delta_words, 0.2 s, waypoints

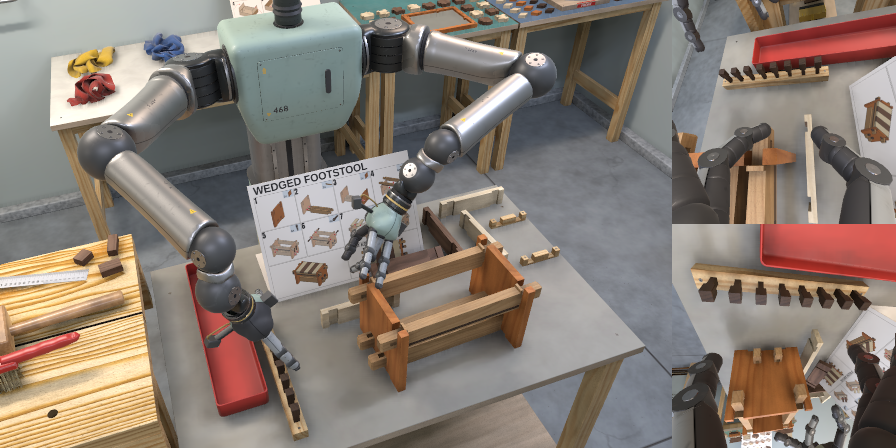R -151 960 782, 30 90 30, -53 -10 84, 126, tips 0 -74 145, 23 102 129, 0 73 146, -23 102 130. L 8 934 965, -60 70 -38, -29 26 92, 41, tips 0 37 145, 23 -103 129, 0 -21 147, -23 -101 130. Base. Camera 1995, -2 65 76, 100 3 0

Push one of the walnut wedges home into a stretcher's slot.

R right 1 down 1 tipaway 0t500500500i500500500m500500501r500502498 L left 30 down 6 near 5 tipaway 0 close 13t500488500i500500500m500503500r500498499 B500500500
